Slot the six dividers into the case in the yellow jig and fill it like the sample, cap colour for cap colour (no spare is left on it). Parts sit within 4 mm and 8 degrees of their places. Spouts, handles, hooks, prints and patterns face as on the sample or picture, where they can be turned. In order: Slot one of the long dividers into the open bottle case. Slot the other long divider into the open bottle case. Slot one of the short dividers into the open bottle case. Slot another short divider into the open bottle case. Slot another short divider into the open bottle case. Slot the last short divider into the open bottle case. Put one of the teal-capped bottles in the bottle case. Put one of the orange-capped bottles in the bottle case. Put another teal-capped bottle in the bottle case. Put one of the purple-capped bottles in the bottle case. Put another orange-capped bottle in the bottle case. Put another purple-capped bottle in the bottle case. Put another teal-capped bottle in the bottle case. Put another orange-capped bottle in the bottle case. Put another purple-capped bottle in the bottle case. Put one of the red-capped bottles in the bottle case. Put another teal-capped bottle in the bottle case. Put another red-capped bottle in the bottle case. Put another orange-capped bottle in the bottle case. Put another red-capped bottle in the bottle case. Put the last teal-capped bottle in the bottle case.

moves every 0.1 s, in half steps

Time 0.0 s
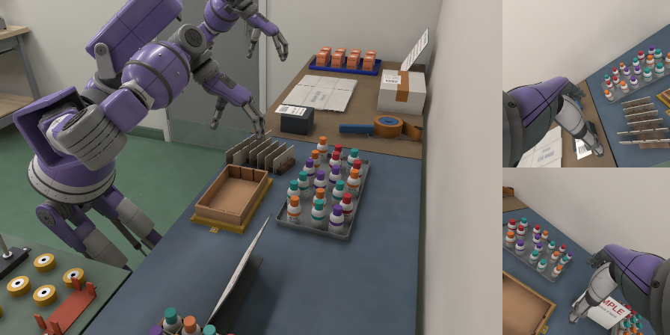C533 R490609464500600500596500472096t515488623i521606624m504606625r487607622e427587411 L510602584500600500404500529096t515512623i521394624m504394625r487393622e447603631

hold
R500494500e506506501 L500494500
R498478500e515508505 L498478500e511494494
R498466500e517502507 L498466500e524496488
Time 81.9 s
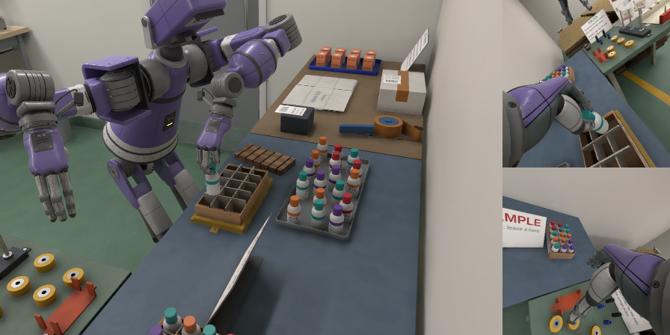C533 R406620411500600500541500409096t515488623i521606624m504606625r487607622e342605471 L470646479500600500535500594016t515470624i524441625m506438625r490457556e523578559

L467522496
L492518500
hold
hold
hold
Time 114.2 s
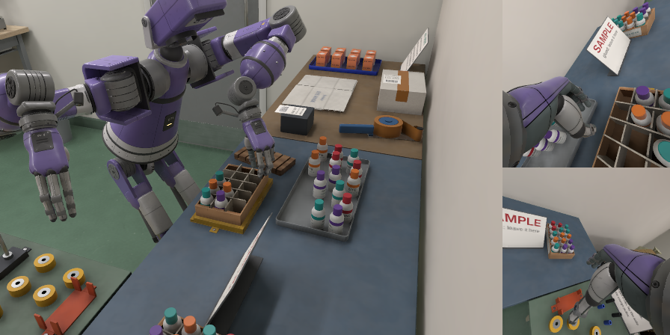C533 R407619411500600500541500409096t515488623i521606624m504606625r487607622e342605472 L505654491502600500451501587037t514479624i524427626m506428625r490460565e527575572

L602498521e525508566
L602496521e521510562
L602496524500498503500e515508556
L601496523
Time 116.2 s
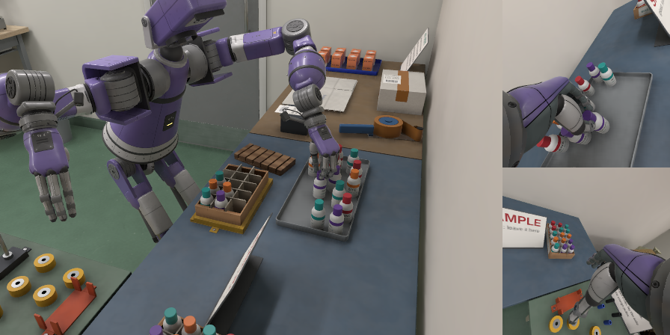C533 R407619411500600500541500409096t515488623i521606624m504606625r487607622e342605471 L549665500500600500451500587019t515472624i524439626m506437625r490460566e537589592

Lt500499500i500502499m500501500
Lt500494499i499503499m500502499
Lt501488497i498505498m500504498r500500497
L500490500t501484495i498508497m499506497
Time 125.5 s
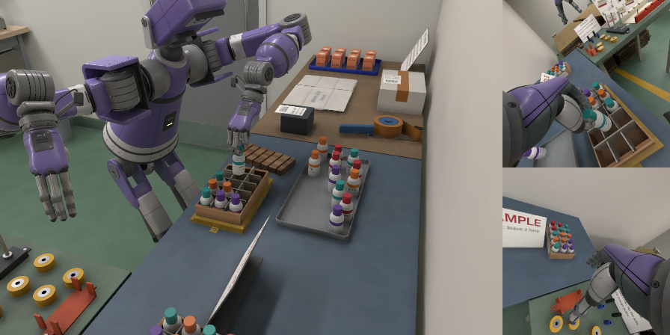C533 R406619411500600500541500409096t515488623i521606624m504606625r487607622e342606471 L488647506500600500544500590016t515469624i523436625m506439625r490458556e535584591

L494516506
hold
Lt500486496r500499499
hold
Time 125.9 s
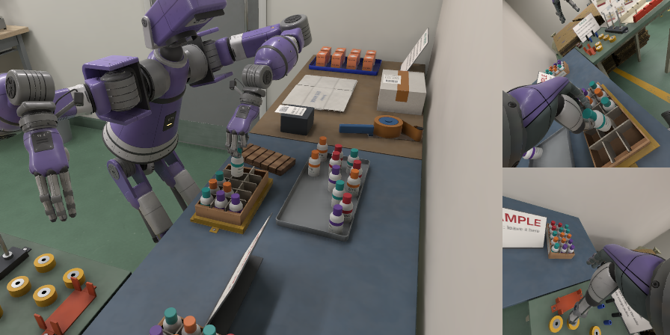C533 R407619411500600500541500409096t515488623i521606624m504606625r487607622e342606471 L488649507500600500544500590016t515469624i523436625m506439625r490457556e535585591

L500500500499500499500
L501502499497500494500
L503504500494500489500
L501506501e496486499
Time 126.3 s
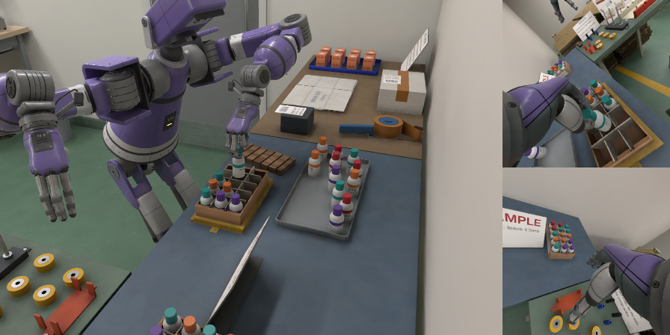C533 R407619411500600500541500409096t515488623i521606624m504606625r487607622e342606471 L488650506505600497544500590016t515469624i523436625m506439625r490457555e535584591

L501508501e497494497
L500514500
L500524500
L500536500
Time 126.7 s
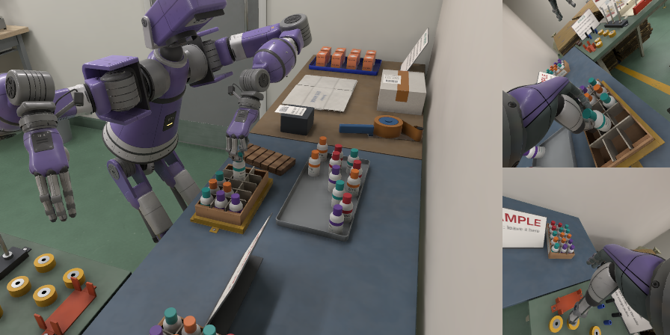C533 R407620411500600500541500409096t515488623i521606624m504606625r487607622e342605471 L488654507505600497544500590016t515469624i523436625m506439625r490457555e535584590

L500546500
L499548499
L499542499499500499500
L500534500
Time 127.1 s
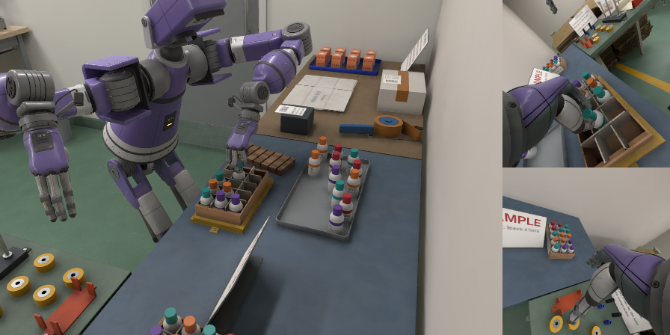C533 R407620411500600500541500409096t515488623i521606624m504606625r487607622e342605471 L488663506505600497544500590016t515469624i523436625m506439625r490457555e536590588

L500522500t499486496m500509496
L500510500
hold
hold
Lt500490497i500504499m500507497
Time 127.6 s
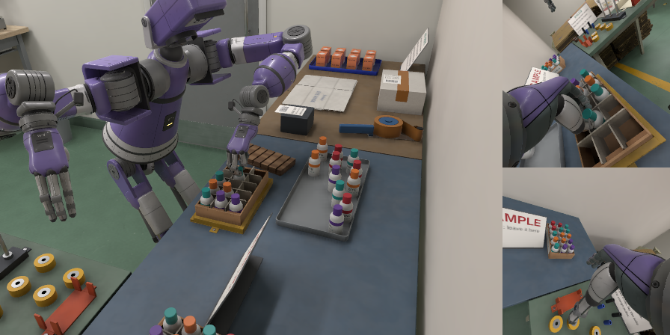C533 R407619411500600500541500409096t515488623i521606624m504606625r487607622e342605471 L488665506505600497544501590016t514469624i523437625m506439625r490457555e537593588

L500502500t500496499i500501500m500502499
Lt500501500i500499500m500499500
L500500500t500501500i500498500m500499500
L500488500t500502500i500498500m500498500e497484503
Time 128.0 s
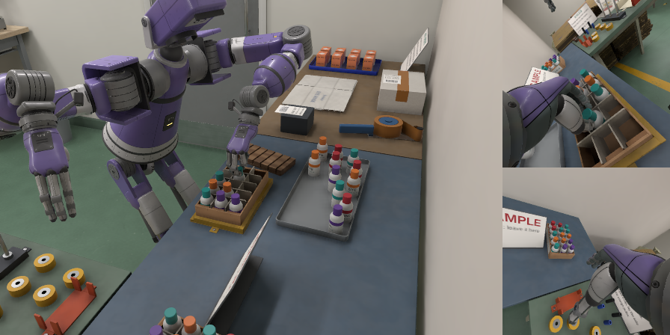C533 R407619411500600500541500409096t515488623i521606624m504606625r487607622e342605471 L488665506505600497544501590019t514471625i524435625m506438625r490457555e537593588

L506472503t500502500i500497500m500498500
L528458511500498500500t500506500i500494500m500493500r500501502
L555454523501494501500t500508500i500492500m500491500r500501505
L582464533501484501500r500501506
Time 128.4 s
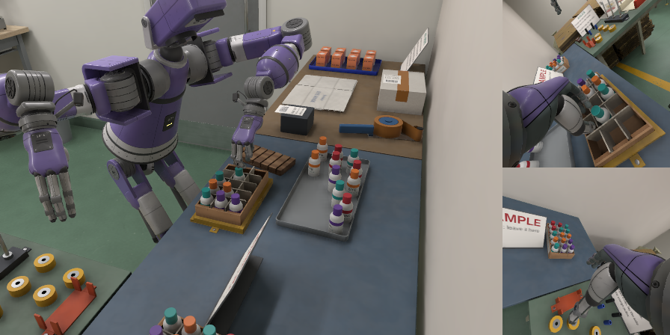C533 R406620411500600500541500409096t515488623i521606624m504606625r487607622e342606471 L494658509505600497542501591031t514476625i524429625m506431625r490458557e536587594

L598478540500472503500i500498501r500501505e497500586
L602490541501464504500r500501505e494504581
L599496541503462503500t501500500i500501500r500501504e491506569
L601498540503462503500r500501503e489508565
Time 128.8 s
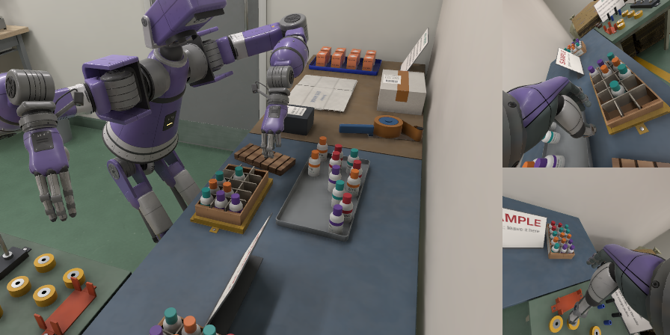C533 R407619411500600500541500409096t515488623i521606624m504606625r487607622e342605472 L514655517503600499520501598037t514479625i524427626m506428625r490459564e535588612

L604496543501462504500r500501502
L604494543500462503500
L604498543500462503500
L598504540501472501500
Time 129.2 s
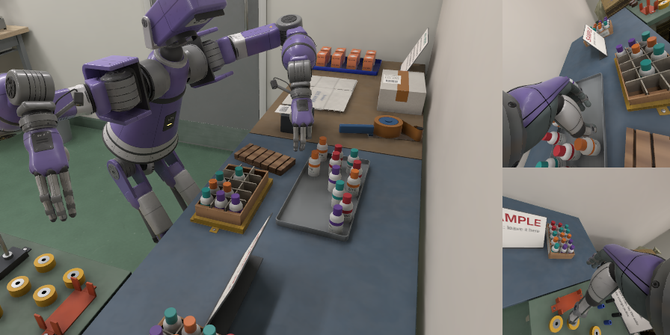C533 R407619411500600500541500409096t515488623i521606624m504606625r487607622e342606471 L536654526500600499492501600037t515479625i524427625m506428625r490460566e532591624

L587512534501482501500e493510524
L557522522
L527526510
L504518501
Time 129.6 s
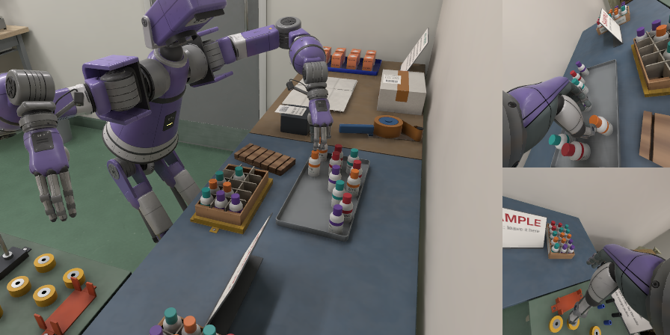C533 R407619411500600500541500409096t515488623i521606624m504606625r487607622e342605472 L549658531499600500484500599037t515479625i524427625m506428625r490460566e532594626

L500506500
hold
hold
L499512499t500494500i500504500m500505500
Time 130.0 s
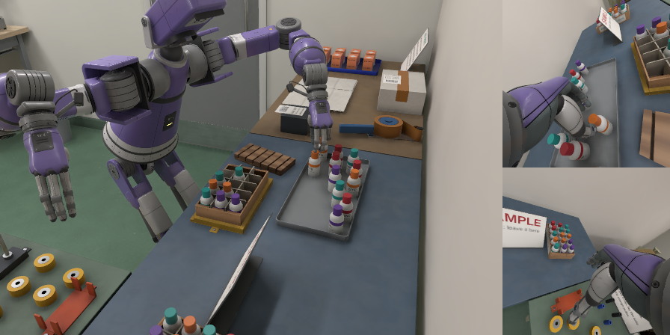C533 R407619411500600500541500409096t515488623i521606624m504606625r487607622e342605472 L549659531500600500484500599037t515479625i524427625m506428625r490460566e532594626

L499522499
L500528500i500504500m500505500
L500528500t500495500i500504500m500505500
L500524500t500496500i500504500m500505500
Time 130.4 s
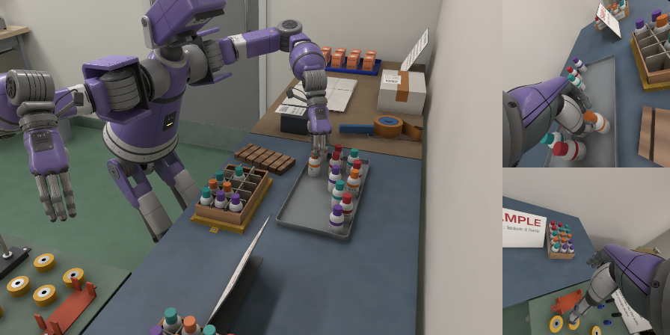C533 R407619411500600500541500409096t515488623i521606624m504606625r487607622e342605472 L549664531500600500484500599024t515472625i524433625m506434625r490460566e533596626

L500516500t500496500i500504500m500505500
L500508500t500496500i500504500m500505500
L500504500t499500500i500504500m500501500
Li500505500
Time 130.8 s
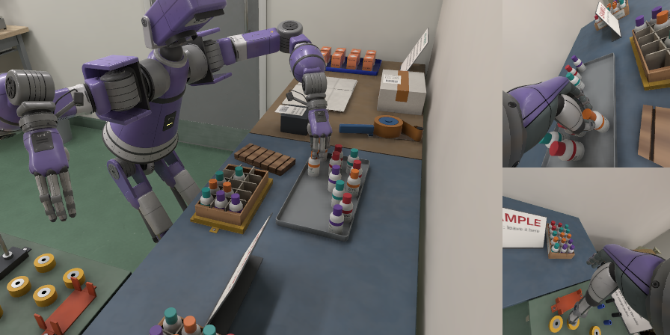C533 R407619411500600500541500409096t515488623i521606624m504606625r487607622e342605472 L549666531500600500484500599019t515471625i524437625m506437626r490460566e533597625

L500498500t500495499i500501500m500503499
L500486500t501488497i499502499m500505498r500499498
L497468497i499501499r500500497
L487448482i499504499m500505498e499472493
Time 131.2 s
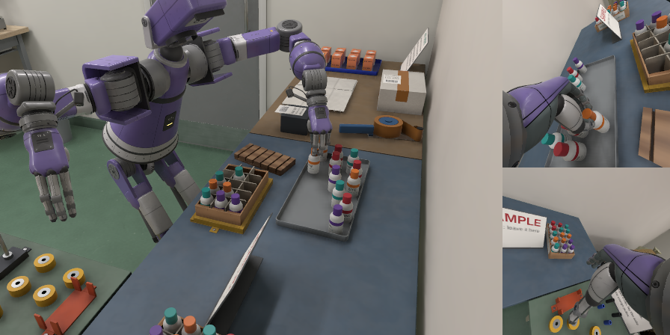C533 R407619411500600500541500409096t515488623i521606624m504606625r487607622e342605472 L548662531500600500484500599017t515469624i524436625m506438626r490460564e533596626

L471436461500498500500t501489497m500506498r500500497
L453446437500490500500i499505498r500500497
L438468420500484500500i499505498
L428482416500480500500t501488497m500507497r500500497e512464414
